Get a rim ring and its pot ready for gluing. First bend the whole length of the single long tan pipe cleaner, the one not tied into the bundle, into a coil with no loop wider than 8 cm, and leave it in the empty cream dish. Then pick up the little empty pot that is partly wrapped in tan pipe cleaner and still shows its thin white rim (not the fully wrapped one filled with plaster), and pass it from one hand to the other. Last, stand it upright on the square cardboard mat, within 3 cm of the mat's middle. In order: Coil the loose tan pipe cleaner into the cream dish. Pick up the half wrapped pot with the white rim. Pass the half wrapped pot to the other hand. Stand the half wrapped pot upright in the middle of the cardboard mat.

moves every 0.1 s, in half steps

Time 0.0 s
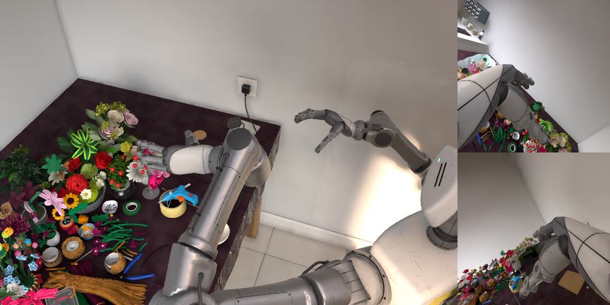C545 R565723494412527461454465581104t509490633i525612635m507613635r489613631e687775483 L463669430450528582586506550104t509510633i525388635m507387635r489387631e481675325

R502498499 L503498498
R503494498 L503494498
R503486498e500488500 L503486498e503484501
R503474498e499474498 L503472498e500472500
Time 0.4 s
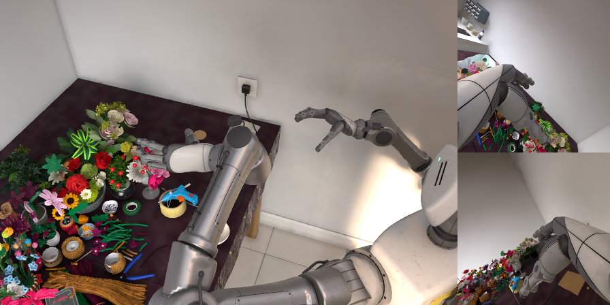C545 R565721494412527461454465581104t509490633i525612635m507613635r489613631e687774483 L463667430450528582586506550104t509510633i525388635m507387635r489387631e481674325

R502462499e499462498 L502462496e502458499
R502452499e498456501 L502452496e504450500
R502442499e497450507 L503442498e507444500
R503446498e498452504 L502448499e506446499
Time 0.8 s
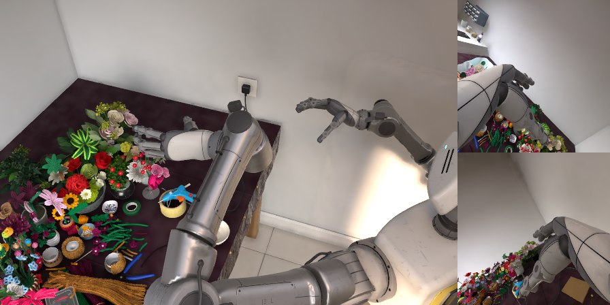C545 R565711494412526461454465581104t509490633i525612635m507613635r489613631e687764483 L463657430450528582586506550104t509510633i525388635m507387635r489387631e481665325

R503452498e499456503 L503452498e504450500
R503460498e500460500 L503456498e503454501
R502458499e500460500 L503458498e503454501
R502458499e500458500 L503456498e503454501
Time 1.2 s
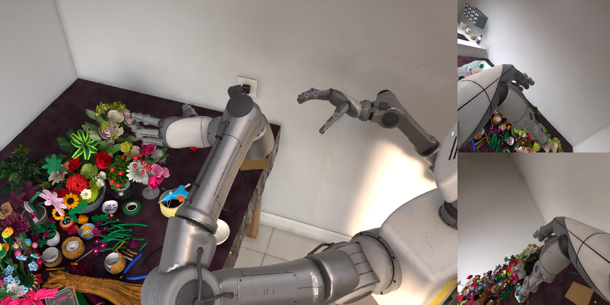C545 R565702494412526461454465581104t509490633i525612635m507613635r489613631e687755484 L463648430450528582586506550104t509510633i525388635m507387635r489387631e482656325

R502460499e499460498 L503458498e502456499
R503460498e501462497 L503460498e502456499
R504458500e499460498 L503458498e502454499
R504456500e500458500 L502456496e503454501
